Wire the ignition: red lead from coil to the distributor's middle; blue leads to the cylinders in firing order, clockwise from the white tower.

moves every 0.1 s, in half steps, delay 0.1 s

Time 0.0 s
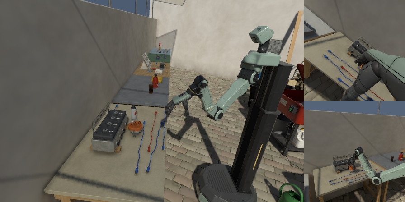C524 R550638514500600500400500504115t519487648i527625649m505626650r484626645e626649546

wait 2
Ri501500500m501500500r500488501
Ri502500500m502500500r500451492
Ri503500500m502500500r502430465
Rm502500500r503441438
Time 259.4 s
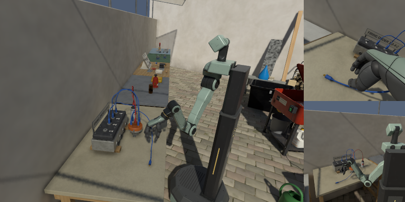C524 R509682503497598481401499512026t519534649i531579650m508579650r486549579e584691556

R467554429525500497500
R473554442519500498500
R477550456511500499500
R484542476
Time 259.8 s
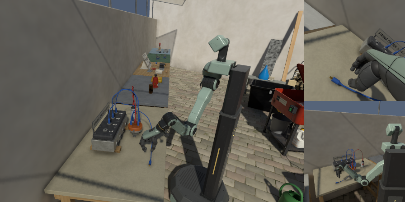C524 R503693489500600500401500512026t519534649i531579650m508579650r486549579e581684544

R492532493
R498518501498498501500
hold
hold
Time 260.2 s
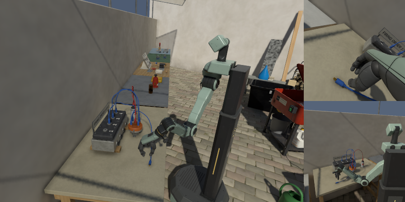C524 R502699487500600500401500511026t519534649i531579650m508579650r486549579e581684543

hold
hold
R507514492500502500500
R515528484
R519536480500502500500
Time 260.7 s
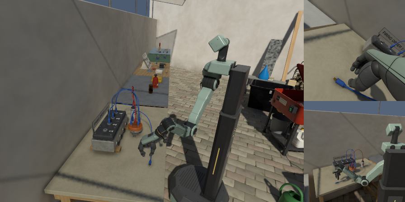C524 R502700486500600500401500512026t519534649i531579650m508579650r486549579e582684544

R518536483
R514534487500502500500
R507530492
R504524498
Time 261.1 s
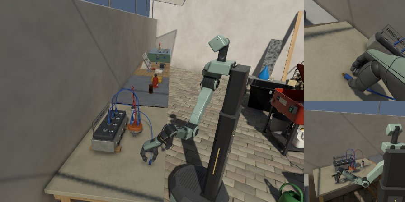C524 R506708482500600500401500513026t519534649i531579650m508579650r486549579e585686544

R500516500
R500508500
Rt501500500
Rt501502500i500498500m500498500
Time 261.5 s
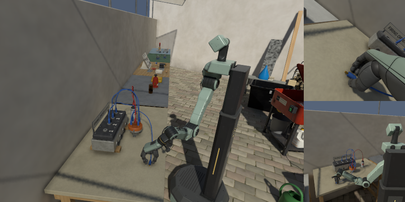C524 R506711482500600500401500513026t519534649i531579650m508579650r486549579e586686544

Rt501505500i500494500m500495500
Rm500495500
Rt501506500i500494500m500495500
Rt501507500i500494500m500495500
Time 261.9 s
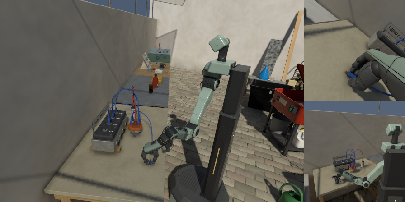C524 R506711482500600500401500513019t519535649i531574650m508574650r486549579e586686544

Ri500494500m500495500
Rt501508499i500494500m500495500
Rt501505498i500498499m500499499
Rt501510497i499497498m500498498r500500499
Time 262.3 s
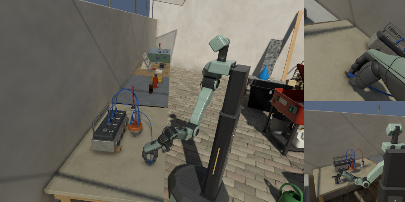C524 R506710482500600500401500513013t519537650i531569651m508569651r486549579e586686544

Rt502515496i498495498m500496498r500500496
Rt502518496i498493498m499494498
Rt502516496r500500496
Rm499494497r500500497
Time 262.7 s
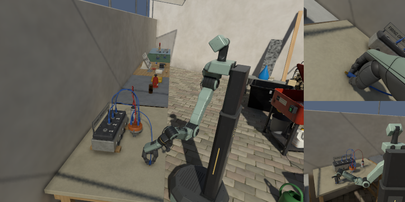C524 R506711482500600500401500513011t519539649i531569650m508569650r486549576e586686544

Rm500494497r500500497
Rr500501497
R499504503t502518495i499492497m500493497r500501497
R496482502t503521493i498490496m499492496r500501497
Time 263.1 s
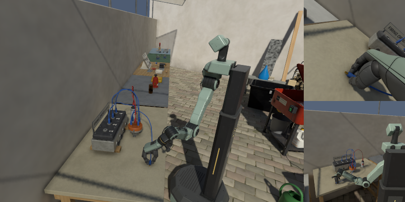C524 R506711482500600500401500513011t519539649i531568650m508569650r486550571e586687544

R496452502504498503500r500501497
R490424502513494505500t503521493m499491496
R483412506524490509500m500491496r500501498
R473412508531488510500
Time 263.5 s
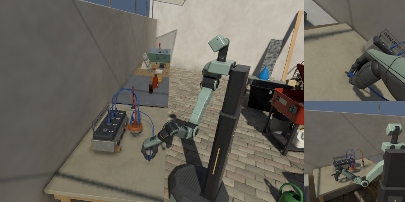C524 R504699483497600507401497510010t519540649i530569650m507569650r486551568e584684541

R468422511533486509500
R461432516533486509500
R457442520531486510500
R454448519532486512500
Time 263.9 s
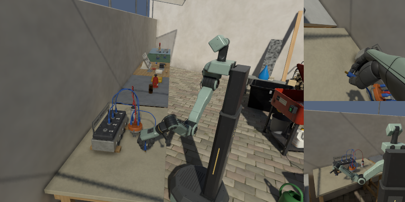C524 R496682486489595530401489498010t519540649i530569650m508569650r486551567e579675533

R454454519532486512500
R454460519532486512500
R454462519532486512500
R453464522531484510500
